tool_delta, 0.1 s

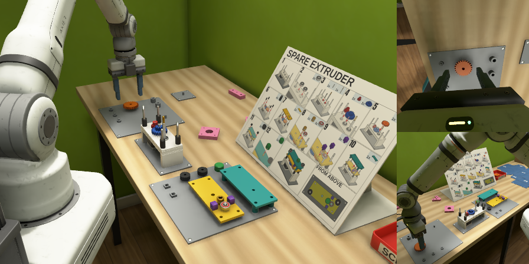R -229 514 1204, 0 100 0, 89 0 45, 65. Base. Camera 568, 0 48 88, 100 0 0

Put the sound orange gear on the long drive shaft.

R499500513500500500500
